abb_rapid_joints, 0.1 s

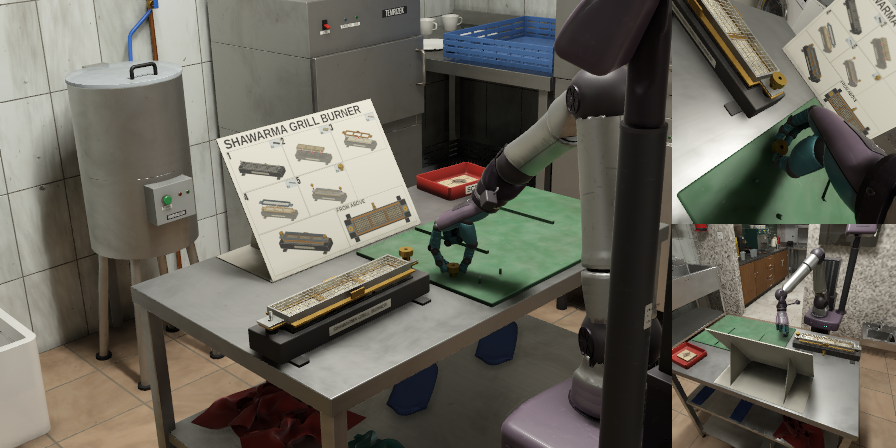R joints 26 17 2 106 45 44 -85, 512 -92 37, 0 0 -100, 86 52 0, 19, tips 15 29 124, 24 63 125, 6 63 125, -10 41 56, -22 42 51. Torso joints 479. Base. Camera -673 1021 751, 76 -54 -36, -59 -80 -5
MoveAbsJ [25.7,16.6,1.5,105.6,45.0,44.2,-84.9], vmax, fine, tool0;
g_MoveTo 18.5;
Set_thumb [14.7,29.3,124.2];
Set_index [24.1,62.8,125.5];
Set_middle [6.5,62.9,125.1];
Set_ring [-10.2,41.3,56.4];
Set_little [-21.8,41.7,51.2];
Set_torso [479.1];
Set_base [0.0,0.0,0.0];

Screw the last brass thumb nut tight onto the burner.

MoveAbsJ [24.4,12.6,0.5,101.1,40.1,51.0,-77.9], vmax, fine, tool0;
g_MoveTo 3.6;
Set_thumb [16.1,40.8,121.2];
Set_index [23.1,56.3,123.6];
Set_middle [6.3,57.0,123.1];
Set_ring [-9.9,42.5,55.8];
Set_little [-21.3,41.2,51.3];
